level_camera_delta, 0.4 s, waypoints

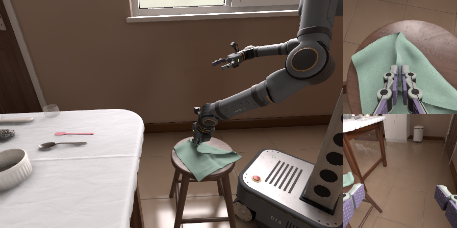R 255 336 1220, -91 26 -31, -31 5 95, 106. L 93 546 764, -14 86 49, 96 0 27, 4. Camera 1054, -2 46 89, 100 4 0

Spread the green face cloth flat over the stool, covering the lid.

R501500500500500500500 L517490528500499500502
